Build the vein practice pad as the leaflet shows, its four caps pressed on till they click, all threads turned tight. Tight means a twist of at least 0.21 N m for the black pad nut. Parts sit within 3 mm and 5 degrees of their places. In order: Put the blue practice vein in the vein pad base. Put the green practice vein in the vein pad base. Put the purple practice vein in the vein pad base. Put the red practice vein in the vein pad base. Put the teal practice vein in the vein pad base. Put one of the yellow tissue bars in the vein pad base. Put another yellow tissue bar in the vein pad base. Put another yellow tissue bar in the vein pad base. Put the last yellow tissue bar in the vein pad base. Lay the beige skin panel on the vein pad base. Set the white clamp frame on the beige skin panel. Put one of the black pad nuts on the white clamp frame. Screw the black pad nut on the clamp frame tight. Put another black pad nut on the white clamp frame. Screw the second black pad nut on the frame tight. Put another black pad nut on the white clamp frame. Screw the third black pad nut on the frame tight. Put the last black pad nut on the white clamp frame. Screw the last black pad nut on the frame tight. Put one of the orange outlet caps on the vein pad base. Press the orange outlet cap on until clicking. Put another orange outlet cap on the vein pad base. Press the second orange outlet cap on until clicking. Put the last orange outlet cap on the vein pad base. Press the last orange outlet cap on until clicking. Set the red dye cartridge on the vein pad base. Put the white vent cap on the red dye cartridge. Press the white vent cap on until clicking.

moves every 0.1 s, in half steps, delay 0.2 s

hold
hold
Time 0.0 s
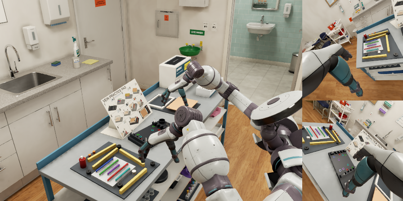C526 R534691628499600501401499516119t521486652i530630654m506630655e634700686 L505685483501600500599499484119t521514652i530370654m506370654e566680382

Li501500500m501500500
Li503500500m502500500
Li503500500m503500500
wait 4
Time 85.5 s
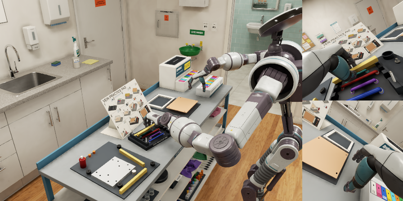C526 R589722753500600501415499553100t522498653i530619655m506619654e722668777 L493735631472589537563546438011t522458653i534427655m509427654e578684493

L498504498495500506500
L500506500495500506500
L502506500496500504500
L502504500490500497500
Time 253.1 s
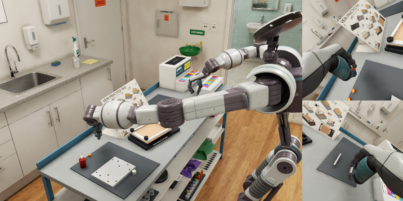C526 R579714721499600500417499556024t521535653i530580655m506580654e709643751 L416724592498600505526506404006t522455653i533430655m509429654e519646516

L599504563500520498500e506492472
L599500563500520498500e506492478
L599496563502520498500e505492486
L599500561502520498500e503494492
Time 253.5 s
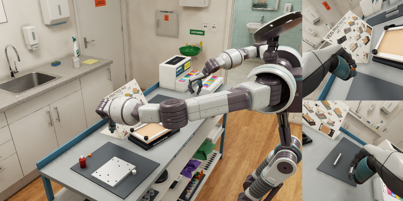C526 R580714721499600500417499556024t521535653i530580655m506580654e709643751 L438721605499600506511506401005t522455653i533429655m509429655e521643507

L599500561500520498500e500494498
L599504561500520498500e498496504
L599500563500520498500e497496508
L597498563500518498500e497496512
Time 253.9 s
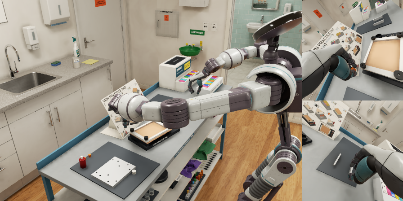C526 R580714721499600500417499556024t521535653i530580655m506580654e709643751 L458721617500600506497506400005t522455653i533429655m509429655e522641504

L599500561500518498500e494498518
L599502561502520498500e492498521
L599500561502520498500e492496525
L599500561500520498500e491498531
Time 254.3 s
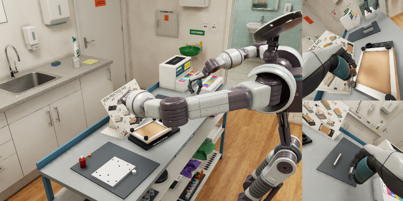C526 R580714721499600500417499556024t521535653i530580655m506580654e709643751 L478721630501600506484506401005t522455653i533429655m509429655e521640506

L597498563500520500500e491498537
L597502561500520500500e490500541
L599508561500520498500e488502545
L593518558500518498500e490508549
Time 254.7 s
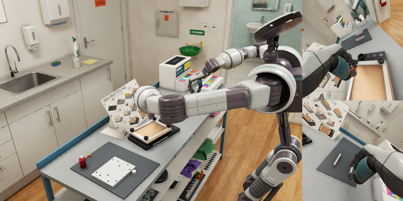C526 R579714721499600500417499556024t521535653i530580655m506580654e709642751 L498721642502600506471506405005t522455653i533429655m509429655e520638512

L588536554500518498500e489518553
L567550542500520500500e494530548
L544562526500520500500e496540540
L521558512502514498500e500538526
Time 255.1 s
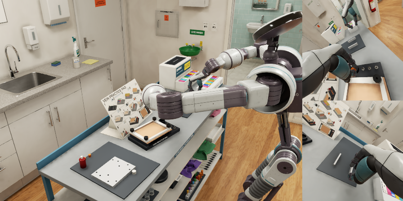C526 R579714721499600500417499556024t521535653i530580655m506580654e709643751 L517724654503600505458506409005t522455653i533429655m509429655e518640522

L506548505502508498500
L500530500
hold
L500500500
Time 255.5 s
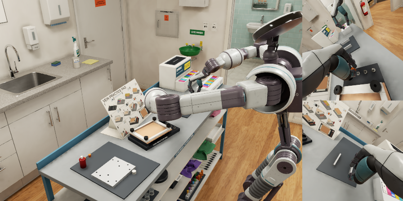C526 R579714721499600500417499556024t521535653i530580655m506580654e709643751 L523736657504600505449507414005t522455653i533429655m509429655e517647529

hold
hold
hold
L500504498500500502500
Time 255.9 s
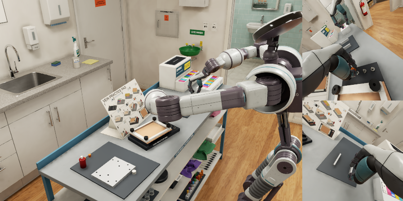C526 R580714721499600500417499556024t521535653i530580655m506580654e709643751 L523737657504600505449507414005t522455653i533429655m509429655e517648529

L502508496498500504500
L502510496
L502506500
L500508500
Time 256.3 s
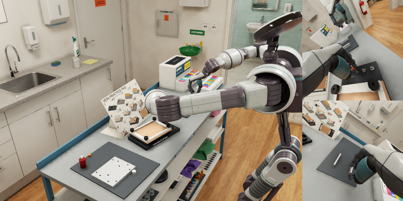C526 R579714721499600500417499556024t521535653i530580655m506580654e709643751 L523738657503600504449505414005t522455653i533429655m509429655e517648529

L500508500
L500510500
L500510500
L500508500
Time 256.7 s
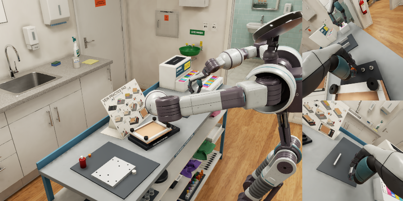C526 R579714721499600500417499556024t521535653i530580655m506580654e709643751 L523740657503600504449505414005t522455653i533429655m509429655e517648529

hold
hold
hold
L500504500
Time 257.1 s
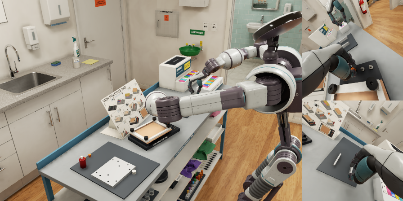C526 R579714721499600500417499556024t521535653i530580655m506580654e709643751 L523741657502600504449505414005t522455653i533429655m509429655e517649530

L500510500t499494498m500504498
Lt500498499i500501499m500501499
Lt500501500i500499500m500499500
hold
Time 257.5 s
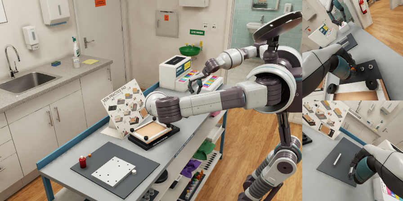C526 R580714721499600500417499556024t521535653i530580655m506580654e709643751 L523742657503600504449505414006t521455653i533430655m509429654e517650530

Li500499500m500499500
Lt500501500i500499500m500499500
Lt500503500i500496500m500497500
Lt500505500i500495500m500495500
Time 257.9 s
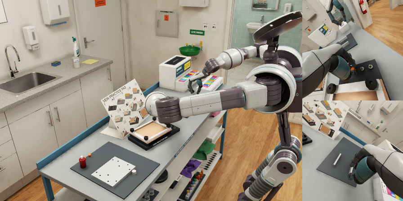C526 R579714721499600500417499556024t521535653i530580655m506580654e709643751 L523742657502600504449505414009t521457653i533428655m509427655e517650530

Lt500503500m500496500
Lm500499500
L500498500i500501500
L500486500i500501500
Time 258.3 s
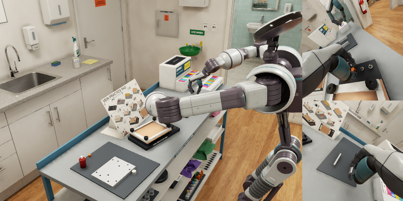C526 R579714721499600500417499556024t521535653i530580655m506580654e709643751 L523742657503600504449505414017t521461653i533423655m509423655e517650530

L502474502
L503472510
L508482521e496488518
L510494527500500498500e496494526
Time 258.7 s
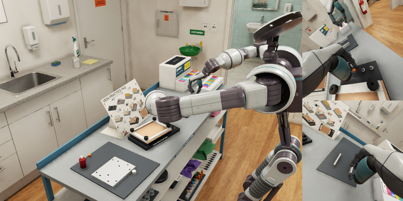C526 R579714721499600500417499556024t521535653i530580655m506580654e709643751 L524739657502600504449505414017t521461653i533424655m509424654e517649529

L510502529e498500524
L505508516e501506514
L501508506e501506506
L500512498e500508502
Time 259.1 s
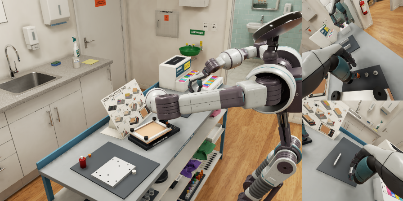C526 R580714721499600500417499556024t521535653i530580655m506580654e709643751 L525738661503600504449505414017t521461653i533424655m509424654e517648533

L502518498e500510502
L500524500e500514502
L500530500e502516502
L500534500e502520500
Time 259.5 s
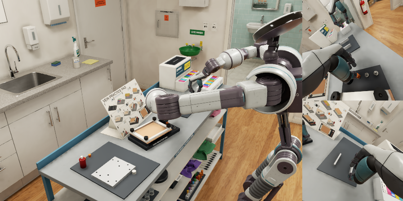C526 R580714721499600500417499556024t521535653i530580655m506580654e709643751 L525739662503600504449505414015t521460653i533424655m509424654e517648534

L502536500e502522500
L502538500e502524498
Le502524496
L500528500
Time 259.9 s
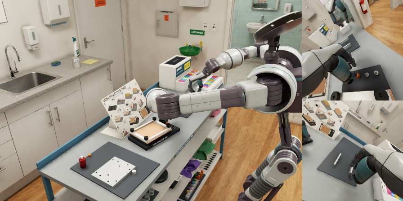C526 R580714720499600500417499556024t521535653i530580655m506580654e709643751 L525739662502600503449504414016t521460653i533424655m509424654e517648535

L500518500t501502501
L500508500
L502498500
L502492500e501498490
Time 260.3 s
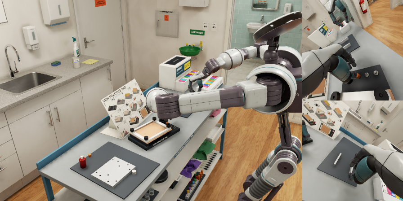C526 R580714721499600500417499556024t521535653i530580655m506580654e709643751 L525739662502600503449504414016t521460653i533424655m509424654e517648535

L502488500504500498500t501501501e501494492
L500488498
Lt500499500
hold
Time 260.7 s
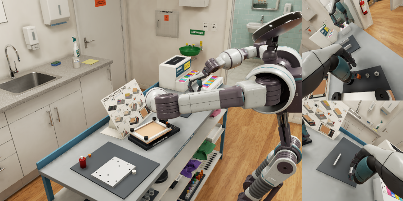C526 R579713721499600500417499556024t521535653i530580655m506580654e709643751 L525737662503600505449506414017t522462654i533424655m509424654e516647534

hold
hold
hold
hold
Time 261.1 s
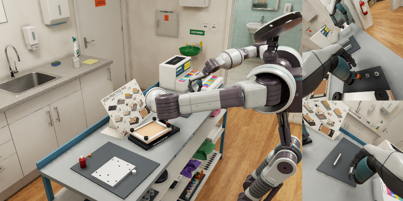C526 R579714721499600500417499556024t521535653i530580655m506580654e709643751 L525737662503600505449506414017t522461654i533424655m509424654e517647534

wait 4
L500484500t500502500i500498500m500498500
L498466498500498500500
L477454486500490500500
L455458468500482500500e504468458
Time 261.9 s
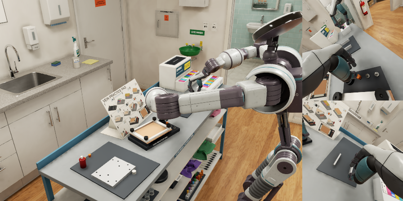C526 R579714721499600500417499556024t521535653i530580655m506580654e709643751 L525735662503600505449506414018t522461654i533423655m509423654e517647533

L430464450500478500500e505470444
L417468440500478500500e507478438
L407478436500478498500e509490439
L403478435500478500500e511490441
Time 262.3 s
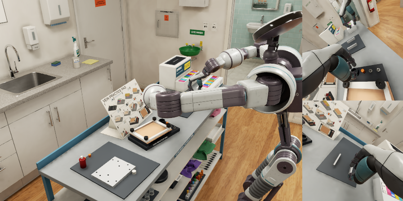C526 R580714721499600500417499556024t521535653i530580655m506580654e709642751 L515726655502600505460506409020t522462654i533422655m509422655e517641526

L403478435500476500500e513490447
L405482435500476500500e512492451
L405478435500478500500e512490457
L405482435500478500500e511492461
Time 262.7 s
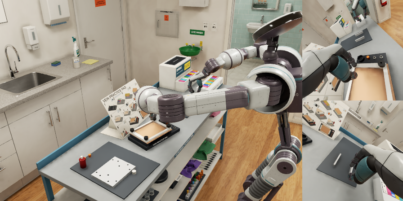C526 R579714721499600500417499556024t521535653i530580655m506580654e709643751 L496722642502600506475506403020t522463654i533422655m509422655e519639514

L405482435500478500500e511492465
L405480435500478502500
L405480433498478502500
L405480435498476500500e508494479
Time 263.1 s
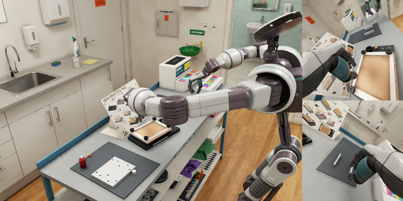C526 R579714721499600500417499556024t521535653i530580655m506580654e709643751 L477718629502600507490507401020t522463654i533422655m509422655e522638506

L405486435500476500500e505494484
L405490435500478502500e505496486
L405500433500478502500e503502492
L403506435500478502500e500508500
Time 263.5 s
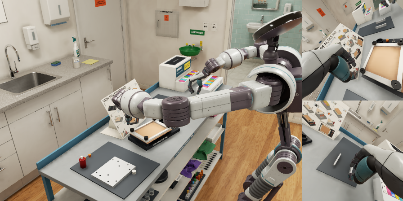C526 R580714721499600500417499556024t521535653i530580655m506580654e709643751 L458714616501600507506507400020t522463654i533422655m509422655e523637501

L405516435500476502500e495512508
L407526438498476502500e495518514
L409536438498476500500e494522522
L411542440500478502500e492528527
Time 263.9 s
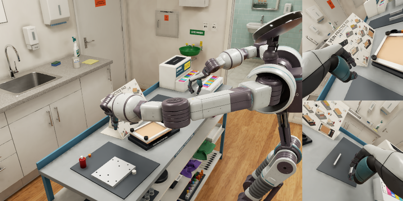C526 R580714721499600500417499556024t521535653i530580655m506580654e709643751 L439716603499600507522507403020t522463654i533422655m509422655e523638501

L411548440500478502500e491530533
L413552440500478502500e488536541
L415554442500478502500e489540551
L419556445498476502500
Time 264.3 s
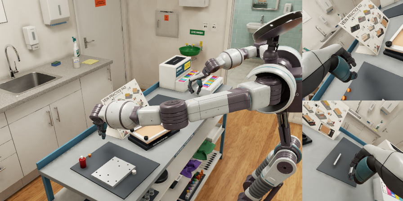C526 R580714721499600500417499556024t521535653i530580655m506580654e709643751 L420724591499600506536506407020t522463654i533422655m509422655e522644506

L432558454498476502500
L447562465498478502500
L468556481498484502500
L487546493
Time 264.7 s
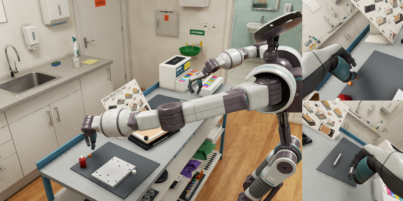C526 R579714721499600500417499556024t521535653i530580655m506580654e709642751 L405735580498600506551506414020t522463654i533422655m509422655e520653519

L498528500500496502500
L500512502500498502500
hold
hold
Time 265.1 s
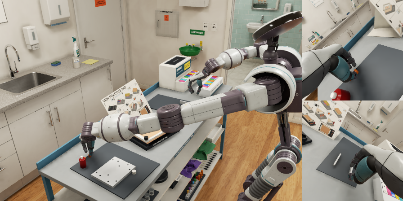C526 R579714721499600500417499556024t521535653i530580655m506580654e709643751 L402743578497600506556507417020t522463654i533422655m509422655e519659526

hold
hold
hold
hold
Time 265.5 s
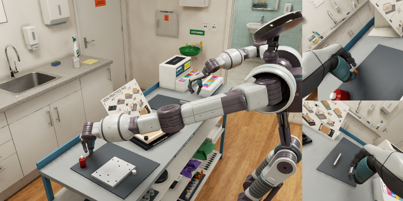C526 R580714721499600500417499556024t521535653i530580655m506580654e709643751 L402743578497600505556506417020t522463654i533422655m509422655e520659525

hold
hold
L500498500
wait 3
L500508500
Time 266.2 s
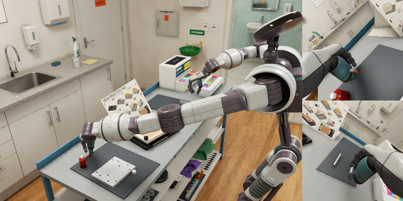C526 R579714721499600500417499556024t521535653i530580655m506580654e709643751 L402743578497600505556506417020t522463654i533422655m509422655e520659525

L500516500
L500520500
L500518500
L500514498
L500514498
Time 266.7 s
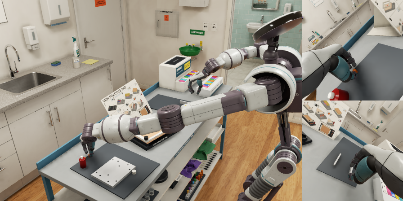C526 R580714721499600500417499556024t521535653i530580655m506580654e709643751 L402745579497600506556506417020t522463654i533422655m509422655e520661527

L500510500
hold
hold
Lt500496500i500502500m500502500
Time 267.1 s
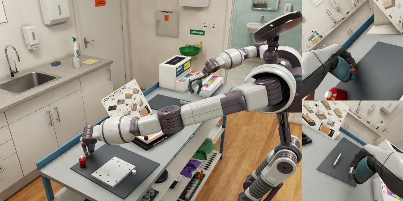C526 R580714721499600500417499556024t521535653i530580655m506580654e709643751 L402748578497600506556506417020t522463654i533422655m509422655e520663529

Lt500493500i500505500m500505500
Li500506500m500505500
Lt500494500i500506500m500505500
Lt500494500i500506500m500505500
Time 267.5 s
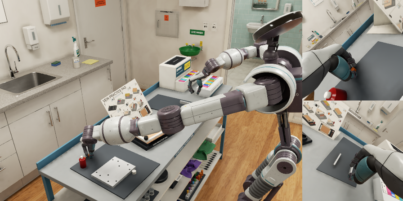C526 R579714721499600500417499556024t521535653i530580655m506580654e709643751 L402748578497600505556506417013t522458654i533425655m509425655e520663529

Lt500499500i500501500m500505500
Lt500495498i500502499m500501499
Lt500491497i499503498m500502498
hold
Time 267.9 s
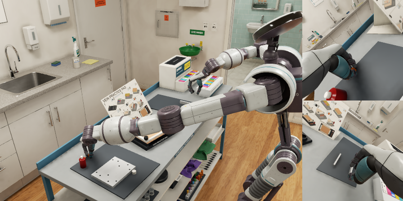C526 R580714721499600500417499556024t521535653i530580655m506580654e709643751 L402748578497600506556506417007t522456655i534429655m509428655e520663529

hold
L500482500t501493498
L500464500500502500500
L504438500500508500500e495458469
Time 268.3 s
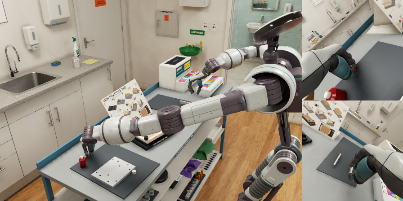C526 R579714721499600500417499556024t521535653i530580655m506580654e709643751 L402748578497600505556506417006t521454654i534429655m509428655e520663529

L514428505500516500500e495452465
L537420517500520500500e502442436
L562426530500520500500t501492498i499505499m499504498e509444416
L585444538500520500500t501491497m499505498e518450409
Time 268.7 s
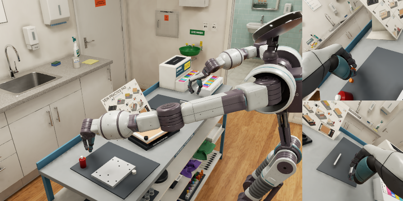C526 R579714721499600500417499556024t521535653i530580655m506580654e709643751 L404736579497600505550506413006t521454654i534429655m509428655e519656523

L601468543502522498500e519462419
L608488548502522498500i499505498
L608498550502522498500
L606498551500522498500
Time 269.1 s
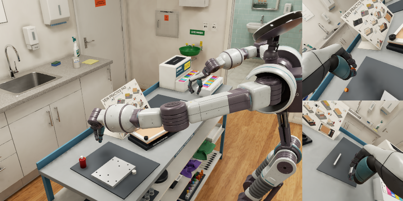C526 R580714721499600500417499556024t521535653i530580655m506580654e709642751 L421726587497600506537506407005t522454653i534429655m508428654e522645506

L606500549500522498500e513486467
L608500550500522498500e513486471
L608498550502520498500e510488475
L610502552500522498500e508494483
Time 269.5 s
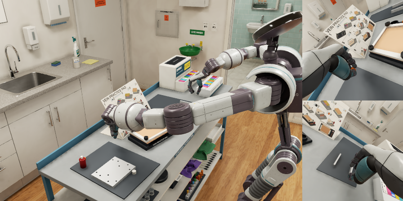C526 R579714721499600500417499556024t521535653i530580655m506580654e709643751 L443726597498600506523506403005t522454653i534429655m508428654e526642495

L606500551500522498500e505494488
L604500553500522498500e503494494
L604502555500520498500e500496502
L603502559500520498500e495498510
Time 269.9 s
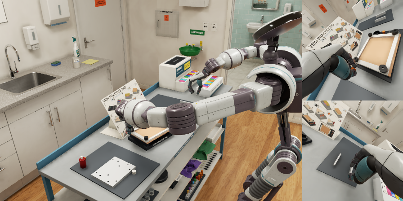C526 R580714721499600500417499556024t521535653i530580655m506580654e709643751 L462726605498600506510506401005t522454653i534429655m508428654e527640491

L601498563502522498500e492496517
L601502565500522498500e488498525
L597498567500522498500e487498529
L596500569500520498500e482498541
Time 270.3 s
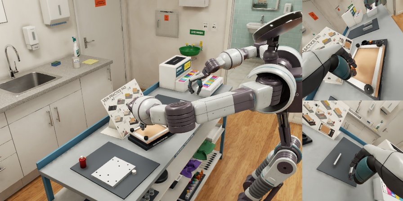C526 R580714721499600500417500556024t521535653i530580655m506580654e709643751 L483726617500600506496506400005t521454653i534429655m508428654e527639493

L596500571500520498500e482498545
L594500571500522498500e481498551
L594502571500522498500e481500557
L594508571500520500500e481504561
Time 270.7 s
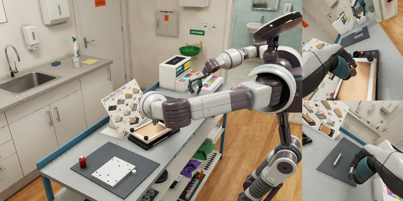C526 R579714721499600500417499556024t521535653i530580655m506580654e709643751 L502726630501600506482506402005t521454653i534429655m508428654e524638500

L590516568500520500500e480508565
L575528557502520498500e485518561
L558538545502520498500
L534546525500516500500
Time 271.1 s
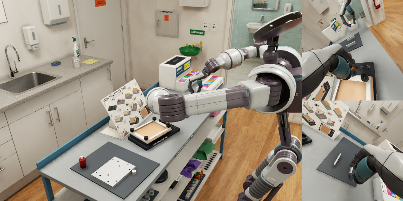C526 R580714721499600500417499556024t521535653i530580655m506580654e709643751 L523728646502600505466506406005t521454653i534429655m508428654e520638512

L515544509500510500500
L502528500
hold
L500500500
